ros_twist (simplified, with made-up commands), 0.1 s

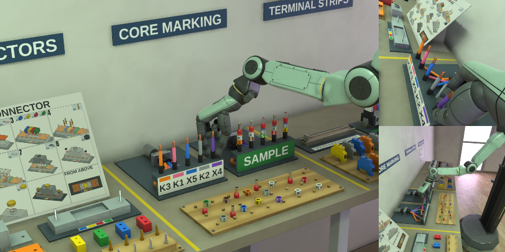R 734 151 80, -8 11 -99, 81 58 0, 2, tips 20 40 149, 22 67 150, 8 54 76, -14 52 68. Base. Camera -478 1261 804, 71 -60 -37, -65 -76 -3

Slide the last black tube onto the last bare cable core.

twist: {linear: {x: 0.001, y: 0.000, z: -0.013}, angular: {x: 0.00, y: 0.00, z: 0.00}}
gripper: {position: 0.000}
thumb: {thumb_x: 0.000, thumb_y: -0.060, thumb_z: 0.010}
index: {index_x: -0.010, index_y: 0.040, index_z: 0.010}
middle: {middle_x: 0.000, middle_y: 0.000, middle_z: 0.000}
ring: {ring_x: 0.000, ring_y: 0.000, ring_z: 0.000}
cmd_vel: {linear: {x: 0.000, y: 0.000}, angular: {z: 0.00}}
